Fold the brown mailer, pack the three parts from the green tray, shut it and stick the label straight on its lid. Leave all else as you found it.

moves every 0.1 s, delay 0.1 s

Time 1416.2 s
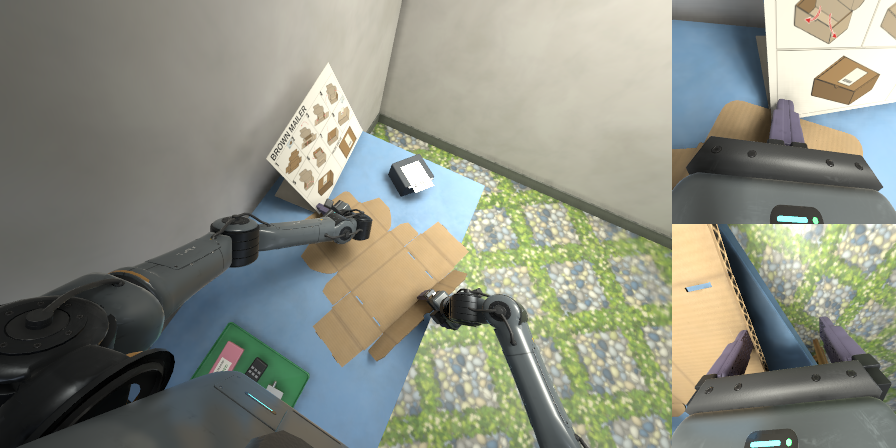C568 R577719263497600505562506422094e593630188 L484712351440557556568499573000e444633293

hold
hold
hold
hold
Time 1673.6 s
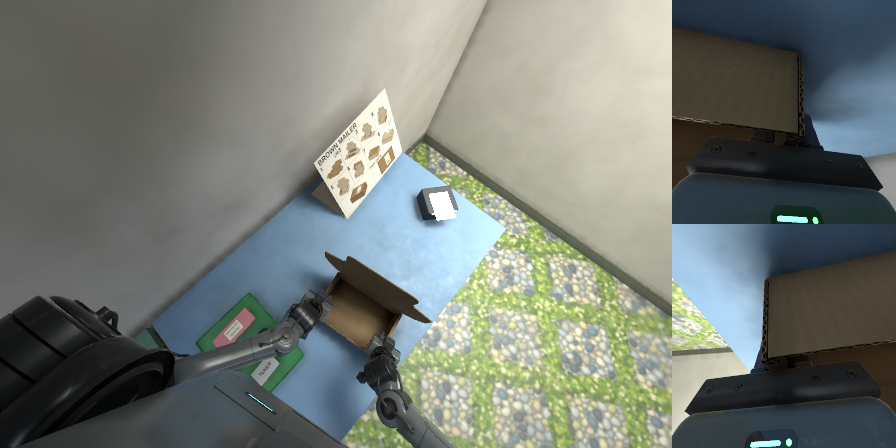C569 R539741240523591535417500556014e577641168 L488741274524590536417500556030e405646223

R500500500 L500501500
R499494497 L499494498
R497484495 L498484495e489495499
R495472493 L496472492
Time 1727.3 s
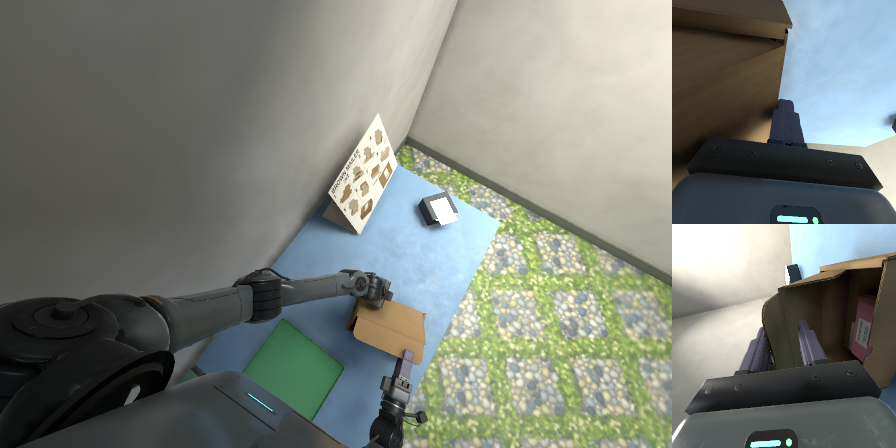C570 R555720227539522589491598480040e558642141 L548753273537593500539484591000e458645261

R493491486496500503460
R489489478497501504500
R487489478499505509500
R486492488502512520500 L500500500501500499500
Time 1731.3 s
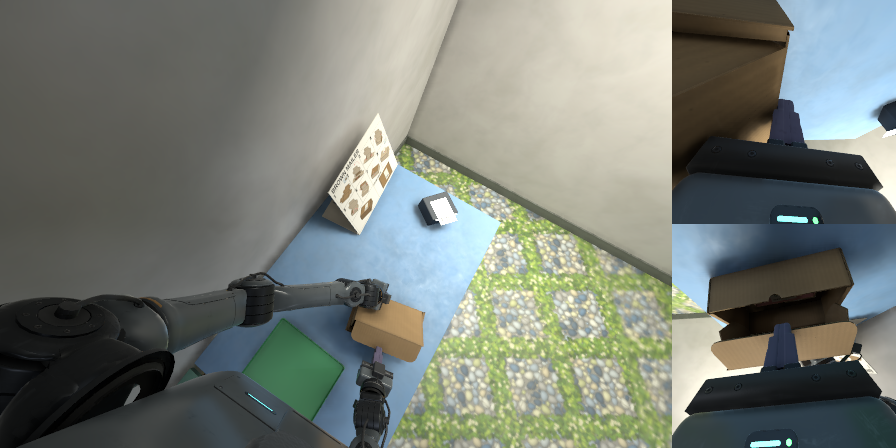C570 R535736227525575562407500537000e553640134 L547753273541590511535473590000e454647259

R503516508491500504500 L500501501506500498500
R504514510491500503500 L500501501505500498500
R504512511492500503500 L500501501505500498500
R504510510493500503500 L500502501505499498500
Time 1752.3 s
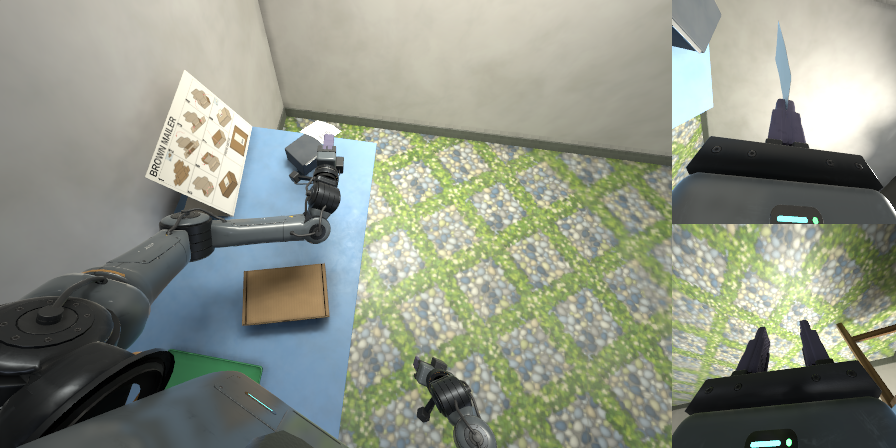C568 R572725222506598516407500536044e560633133 L499651380505514599500401514000e424630296

R500481500e500480500 L500481500e501480500
R500480500e500480500 L500480500e501480500
R500480500e500480500 L500480500e500480500
R500480500e500480500 L500480500e500480500
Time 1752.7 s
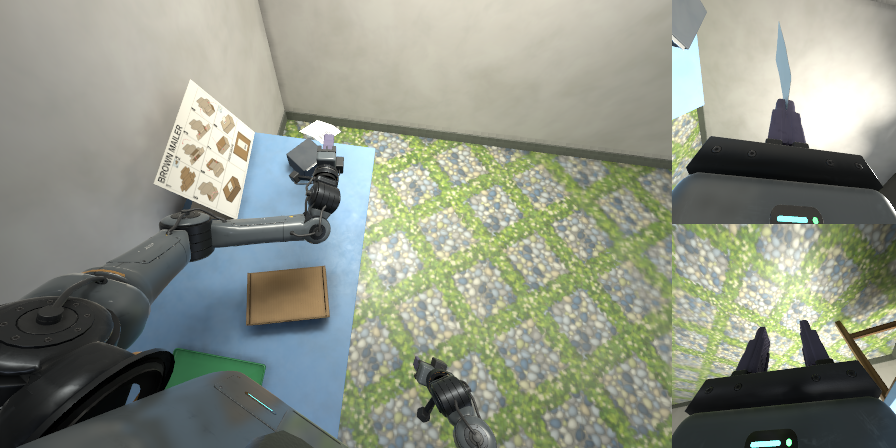C568 R569722217506598516407500537044e556630128 L497648376506514599501401514000e422627292

R500481500e500480500 L500481500e500480500
R500480500e500480500 L500480500e501480500
R500479500e500479500 L500479500e500480500
R500480500e500479500 L500479500e500480500
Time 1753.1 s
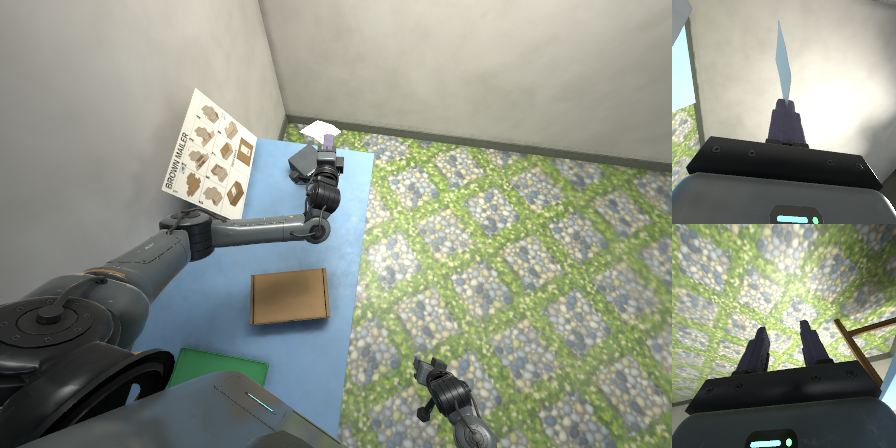C569 R568720222506598516407500536044e556628134 L495647381505514599500401514000e420625296

R500480499e500479500 L500480500e500480500
R500481500e500480500 L500481500e501480500
R500485500e501481501 L500485500e501481499
R500490500e501485502 L500490500e501485499
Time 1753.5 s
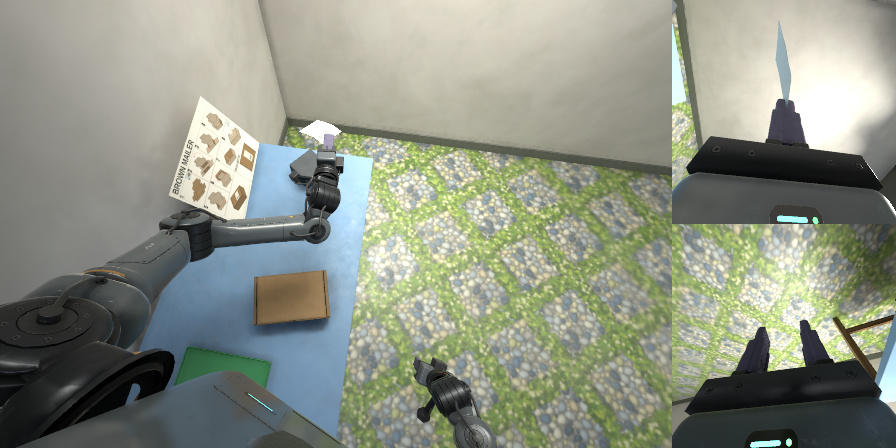C569 R564725218506598516407500537044e552633129 L491652377505514599500401514000e416630292

R500494500e501492501 L500495500e501492499
hold
hold
R497495509499504501500 L503504489500504500500
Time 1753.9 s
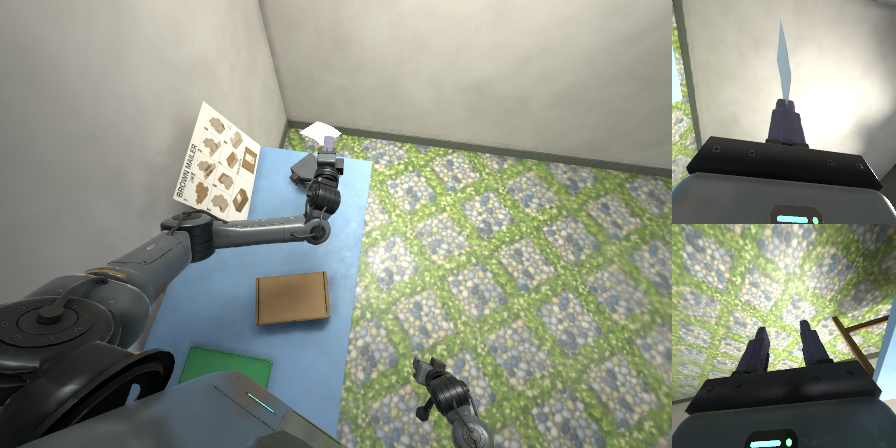C568 R566726218506598516407500537044e554632130 L493652377505514599500401514000e419630292

R494490519497509502500 L506510477500509500500
R489484531496515503500 L508518463500514500500
R487480541494520504500 L513523453500518500500
R485478545493522505500 L514525447501521500500
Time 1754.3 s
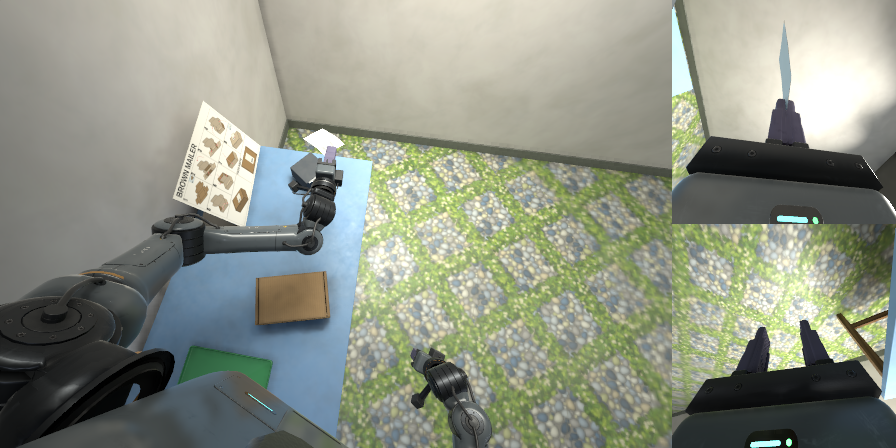C570 R567723224505599512412499548044e550639135 L498658365517514598502401514000e414631287

R485478544493521504500 L514525447501521500500e475497493
R488482535494517503500 L514526446500521500500e480496494
R493487523496511502500 L515525446500521500500e484497493
R496494511498506501500 L514526444500521500500e487499494
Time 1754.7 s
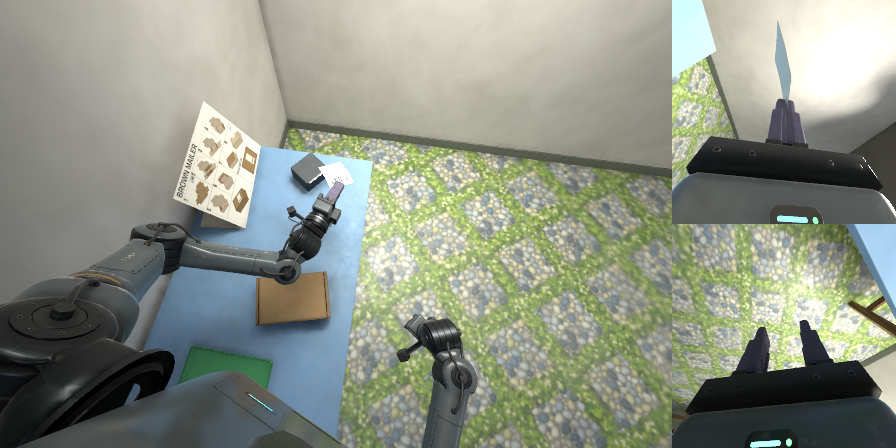C568 R558713244501600502432500573044e531647160 L502668344547514587506401512000e402630286

L513527444500521500500
L514526444500521500500
R500499500 L513525444500521500500
L513525444500521500500
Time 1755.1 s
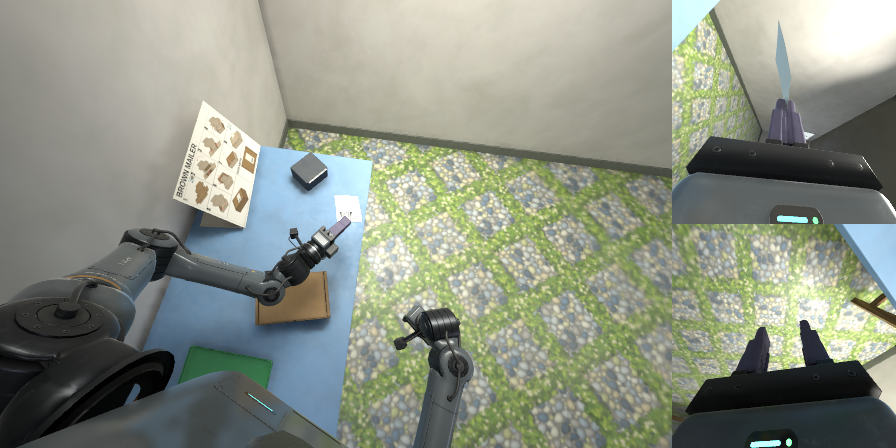C568 R557711247500600500436500576044e530648164 L508679319572514568510401510000e397630283

R500500500 L512525445500521500500
L512526444500521500500e507504498
L511526443500521500500e511505499
L512525443500521500500
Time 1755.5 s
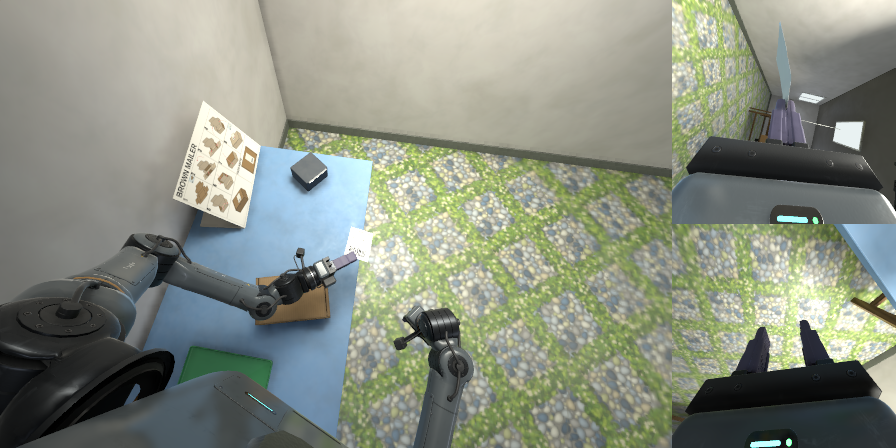C568 R557711247500600500435500576044e530648164 L513691293589514542512401506000e398632280

L511525444500521500500
L510526443500521500500
L509525445500520501500
L507519456500516501500
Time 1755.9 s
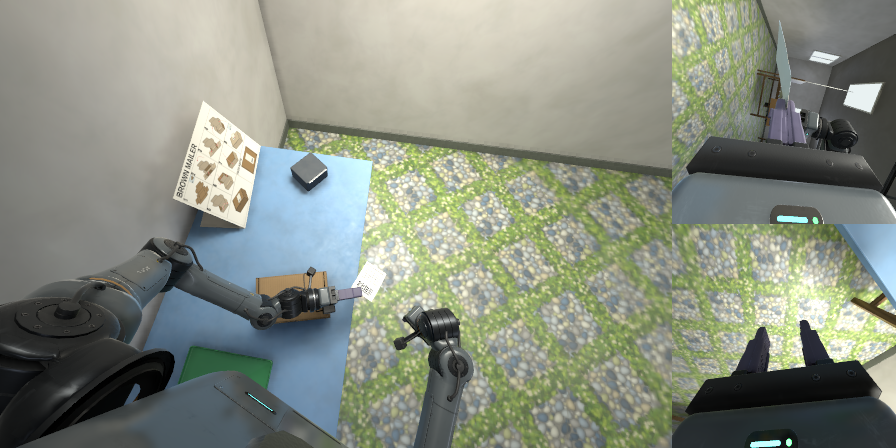C568 R557711247500600500435500576044e530648164 L518702268598513512513401502000e404635278

L505513471500511500500
L502508485500506500500
hold
L500500500
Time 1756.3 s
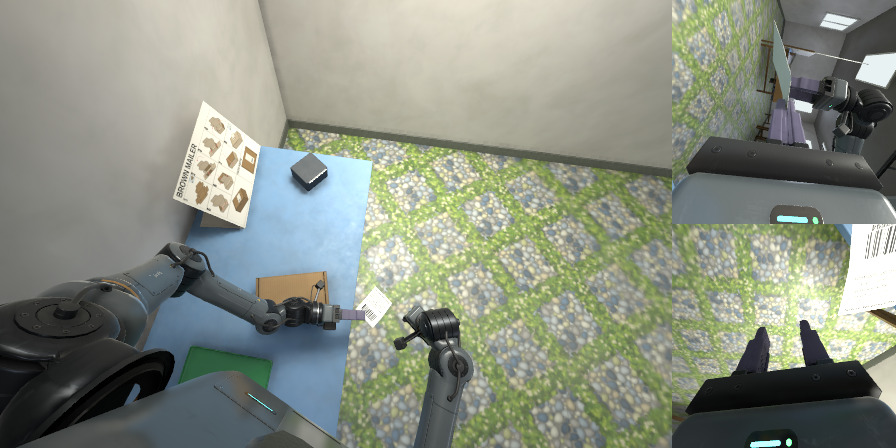C568 R557711247500600500435500576044e530648164 L520709254599513495513401499000e410638277

hold
hold
hold
L500499500
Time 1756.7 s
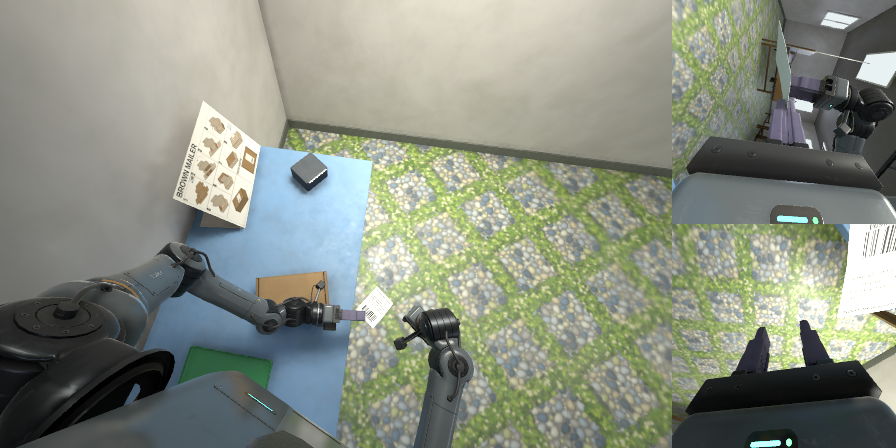C568 R557711247500600500435500576044e530648164 L520709254599514494514401499000e410638277

R499500500
hold
hold
hold
B500500503
